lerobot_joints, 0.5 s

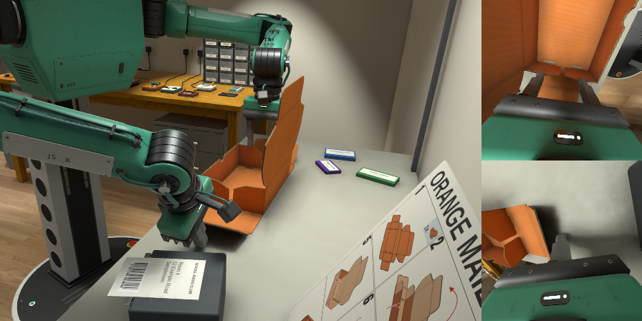R joints 81 38 -102 82 110 -61 21, 632 -159 818, -11 42 -90, 23 -87 -43, 0. L joints 81 46 -92 110 80 -83 -11, 540 200 878, 2 -1 -100, -97 -26 -2, 71. Torso joints 616. Base. Camera 1009 -572 1213, -53 75 -39, 81 59 3
{"right_j1.pos": 81.1, "right_j2.pos": 37.9, "right_j3.pos": -101.6, "right_j4.pos": 81.8, "right_j5.pos": 110.2, "right_j6.pos": -61.0, "right_j7.pos": 20.6, "right_grip.pos": 0, "left_j1.pos": 80.8, "left_j2.pos": 46.2, "left_j3.pos": -92.2, "left_j4.pos": 109.6, "left_j5.pos": 80.0, "left_j6.pos": -83.0, "left_j7.pos": -10.9, "left_grip.pos": 64, "t1.pos": 615.6, "forward.pos": 0.0, "left.pos": 0.0, "turn_left.pos": 0.0}

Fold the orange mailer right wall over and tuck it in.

{"right_j1.pos": 81.1, "right_j2.pos": 35.1, "right_j3.pos": -101.4, "right_j4.pos": 83.0, "right_j5.pos": 108.6, "right_j6.pos": -60.1, "right_j7.pos": 25.1, "right_grip.pos": 1, "left_j1.pos": 79.5, "left_j2.pos": 45.6, "left_j3.pos": -92.9, "left_j4.pos": 107.7, "left_j5.pos": 80.2, "left_j6.pos": -82.1, "left_j7.pos": -12.2, "left_grip.pos": 66, "t1.pos": 614.3, "forward.pos": -0.1, "left.pos": -0.1, "turn_left.pos": 0.0}
